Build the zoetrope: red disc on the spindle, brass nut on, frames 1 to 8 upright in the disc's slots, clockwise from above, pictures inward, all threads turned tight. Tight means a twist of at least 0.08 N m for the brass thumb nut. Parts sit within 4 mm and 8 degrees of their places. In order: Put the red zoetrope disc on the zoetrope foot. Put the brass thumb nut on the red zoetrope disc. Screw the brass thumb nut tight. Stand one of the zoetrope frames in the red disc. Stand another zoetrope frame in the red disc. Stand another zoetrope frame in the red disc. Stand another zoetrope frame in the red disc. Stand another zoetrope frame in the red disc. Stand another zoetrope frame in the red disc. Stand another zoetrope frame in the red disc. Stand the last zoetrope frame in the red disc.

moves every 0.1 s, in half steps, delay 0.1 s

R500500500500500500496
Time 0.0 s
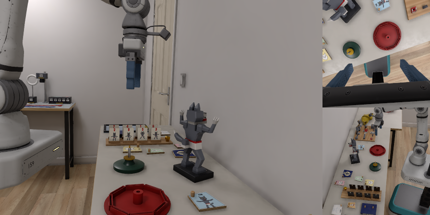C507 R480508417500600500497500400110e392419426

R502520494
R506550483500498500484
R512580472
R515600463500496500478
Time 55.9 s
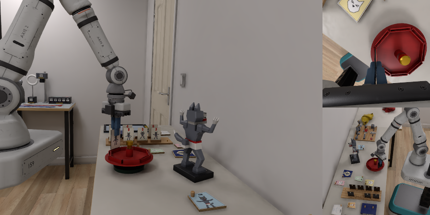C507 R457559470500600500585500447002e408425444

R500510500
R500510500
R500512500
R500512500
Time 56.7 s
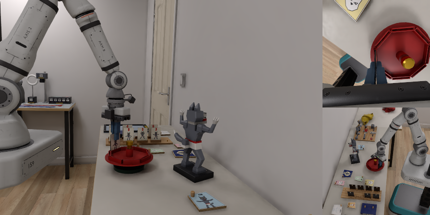C507 R457563470500600500585500447002e411426446

hold
hold
hold
hold
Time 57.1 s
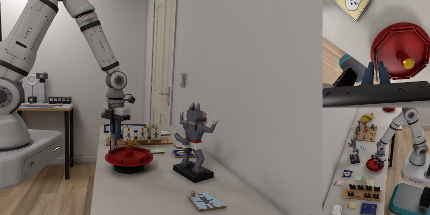C507 R457563470500600500585500447015e411426446

hold
R500492500
R500464500
R499440508500504500500
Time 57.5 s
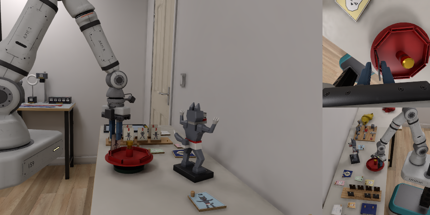C507 R457562470500600500585500447022e411426446

R491436537500516500500
R483448572500530500500
R477474602500540500500
R473496620500546500500
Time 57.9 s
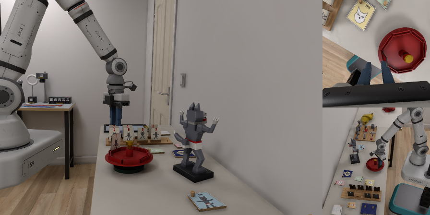C507 R454549481501600500576500435022e401423444

R470508627499548502500
R472508628502550501500
R470508627502548501500
R471510625502544501500
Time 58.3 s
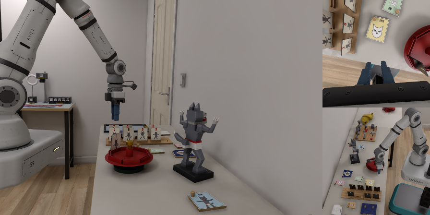C507 R448550508501600499548499412022e403426456

R475524614502538501500
R481538591502528501500
R488550551502516501500
R496554518
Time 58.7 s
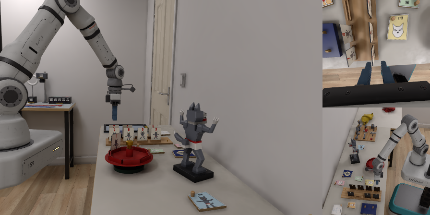C507 R443556530500600499525499403022e405433471

R500534500
R501512498
hold
hold
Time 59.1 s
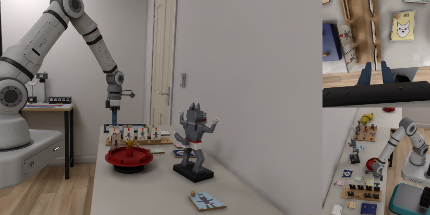C507 R443562531500600500523500403022e407436476

R503524499
R501546498
R501550498
R500538500500500500478
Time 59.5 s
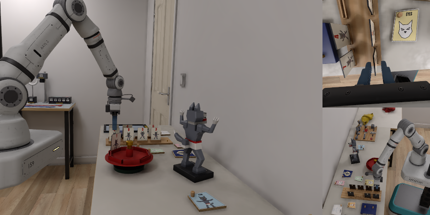C507 R443569530500600500524500403022e409439478

R500520500
hold
hold
hold
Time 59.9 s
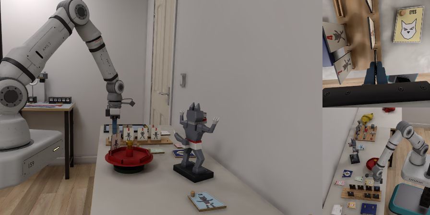C507 R443572530500600500524500403003e411441481

hold
R500496500
R500482500
R500464500
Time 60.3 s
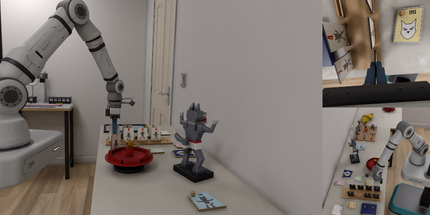C507 R443572530500600500524500403002e411441481

R500432500
R502406494
R512400472
R525410445
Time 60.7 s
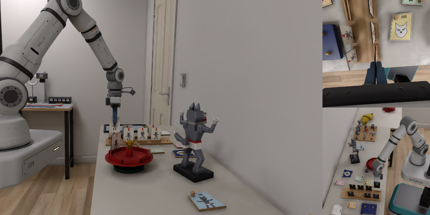C507 R444556529500600500524500403002e406435474

R540432416
R549452396
R554464388
R557468386
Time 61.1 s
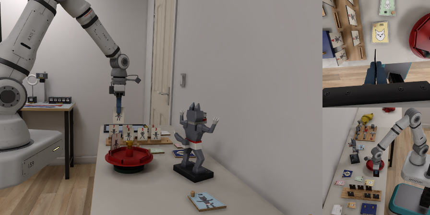C507 R453542511500600501524501403002e403427458

R555472386
R554476388
R547500402
R538532422
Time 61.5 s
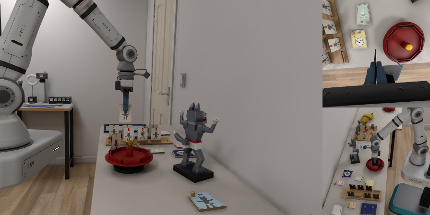C507 R464536487500600501523501403002e401423445

R524568455
R510590484
R500582500
R499556502
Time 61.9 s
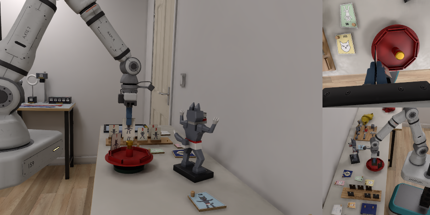C507 R468551478500600500523500403002e409426446

R498526499
R500508500
hold
hold
hold
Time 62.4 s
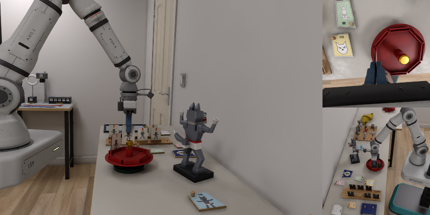C507 R468557478500600500524500403002e414428449

R498504499
R497508501
R499512502
R500512500
R500510500
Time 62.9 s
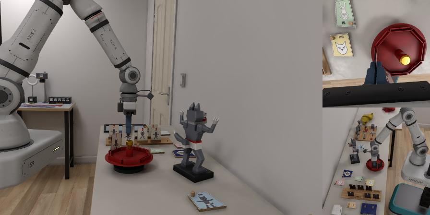C507 R468558479500600500524500403002e415429449

R500510500
R498510499
R500512500
R500512500
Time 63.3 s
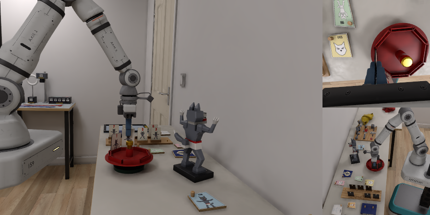C507 R468561479500600500524500403002e416429450

R500512500
hold
R500502500
hold
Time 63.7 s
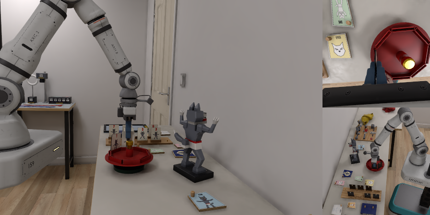C507 R468563479500600500524500403002e418430451

hold
R500500500500502500520
hold
R500500500500500500500
hold
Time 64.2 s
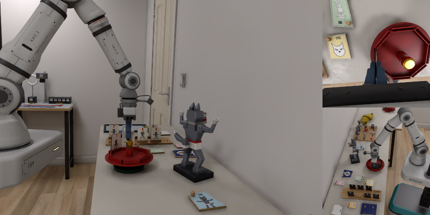C507 R468563479500600500523500403005e418431451

hold
hold
hold
R498480499
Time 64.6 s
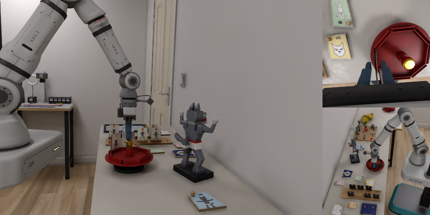C507 R468563479500600500523500403022e418431451

R500452500
R507436517
R517436542
R531456574
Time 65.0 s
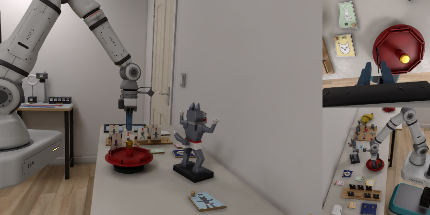C507 R469553481500600500523500403022e413428449

R542484597
R548502610
R551506615
R549504615
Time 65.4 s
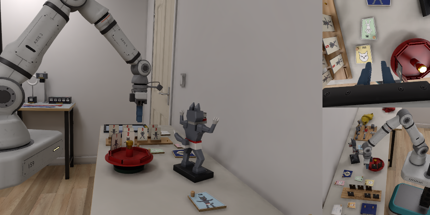C507 R478550502500600500523500403022e418432457

R549506615
R549506615
R550506613
R545514603
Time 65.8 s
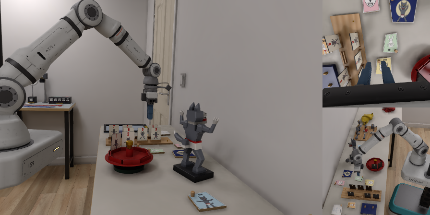C507 R490551530500600499523500403022e429448475

R537530587
R524544557
R510552525
R503542503
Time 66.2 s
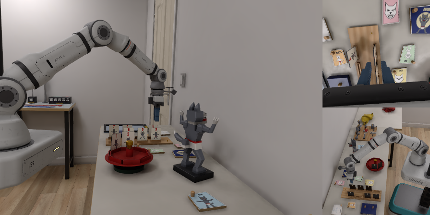C507 R495558543499600499523500403022e434459484

hold
hold
hold
R500504500500498500500
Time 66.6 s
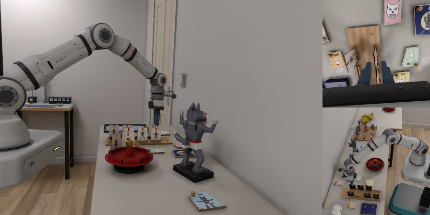C507 R496562543500600500523500403022e435462485

R500524500
R500546500
R500548500
R500540500500500500478
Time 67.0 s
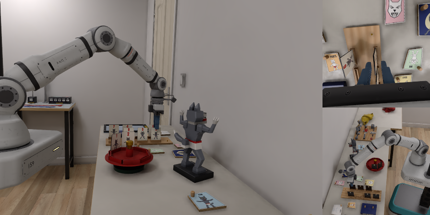C507 R496570543500600500524500403022e437465486

R500520500
hold
hold
hold
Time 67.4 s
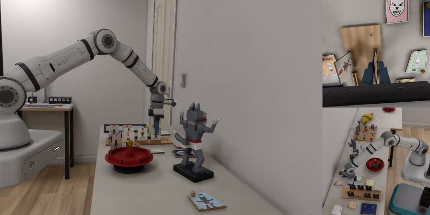C507 R496572543500600500524500403007e438467487

R498500499
R498498499
R500484500
R500464500
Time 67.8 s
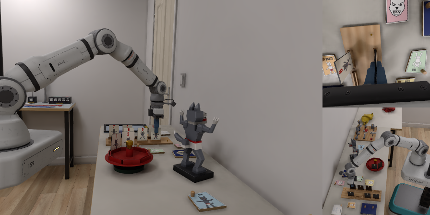C507 R496572543500600500524500403002e438466487

R500434500
R498410495500502500500
R494402475500506500500
R489408447500514500500
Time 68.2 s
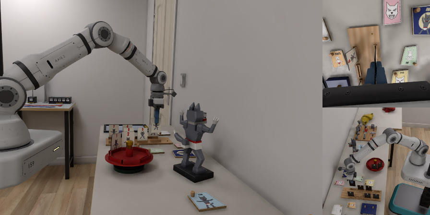C507 R495557542500600500523500403002e435460484

R483432416500524500500
R478454393500534500500
R476468379500540500500
R475472377499544502500
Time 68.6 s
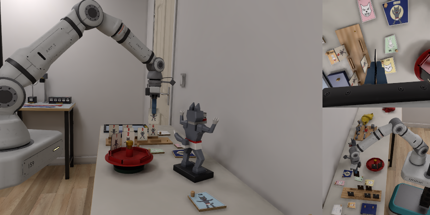C507 R492543523501600501503501400002e428445471

R475476379497546501500
R475476379497546501500
R475476377500544500500
R476480381500540500500
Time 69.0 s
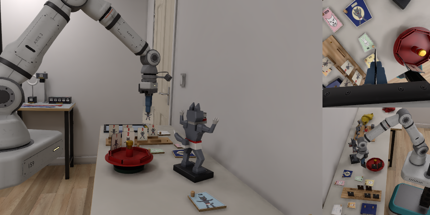C507 R486538497500600501469501405002e419432456

R480506400497534501500
R484540424497526501500
R493572459
R498588487500504500500
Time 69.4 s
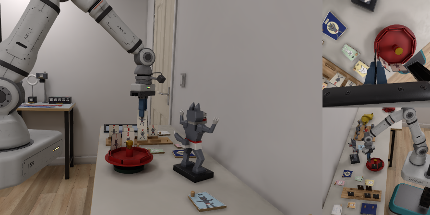C507 R482542477500600500449500414002e413427445

R500576500
R502552501
R500524500
R500508500
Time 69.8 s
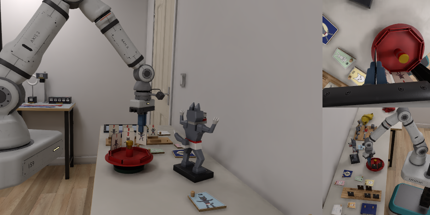C507 R482556476500600500448500415002e421431448

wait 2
R500502500
R500506500
R498510499
R498512499
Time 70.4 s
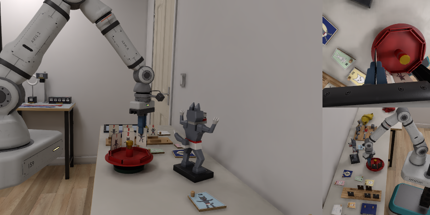C507 R482557476500600500448500415002e422432449

R499512502
R499510502
R500510500
R500510500
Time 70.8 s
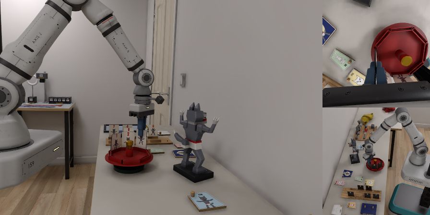C507 R482560477500600500448500415002e424433450

R500512500
R500512500
R500510500
R500506500
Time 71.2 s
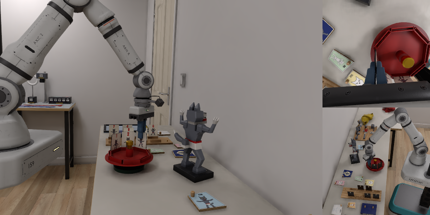C507 R482562476500600500448500415002e425434450

hold
hold
hold
R494500504500490500500
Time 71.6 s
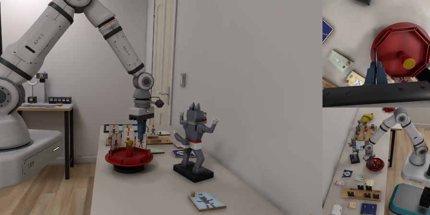C507 R482563476500600500448500415002e426434450

R487500508500476500500
R480500510500466500500
R476500508500460500500
R472500507500456500500
